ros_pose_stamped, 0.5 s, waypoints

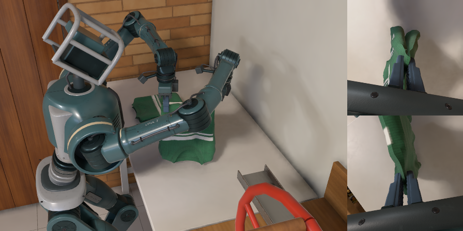R 480 -43 1057, -28 10 -95, 33 95 0, 8. L 331 7 1056, 0 0 -100, 32 95 0, 7. Base. Camera -5 -1207 1863, 24 80 -56, 96 -29 -1
right_pose: {position: {x: 0.4804, y: -0.0433, z: 1.0570}, orientation: {x: -0.164, y: -0.975, z: -0.024, w: 0.150}}
right_gripper: {position: 0.0083}
left_pose: {position: {x: 0.3308, y: 0.0067, z: 1.0559}, orientation: {x: 0.164, y: 0.986, z: 0.001, w: 0.002}}
left_gripper: {position: 0.0067}
base: {forward: 0.0000, left: 0.0000, turn_left: 0.000}

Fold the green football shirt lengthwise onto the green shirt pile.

right_pose: {position: {x: 0.4521, y: -0.0188, z: 1.0815}, orientation: {x: -0.324, y: -0.933, z: -0.043, w: 0.151}}
right_gripper: {position: 0.0078}
left_pose: {position: {x: 0.3278, y: 0.0754, z: 1.0795}, orientation: {x: 0.326, y: 0.945, z: -0.007, w: -0.005}}
left_gripper: {position: 0.0042}
base: {forward: -0.0002, left: 0.0000, turn_left: 0.000}
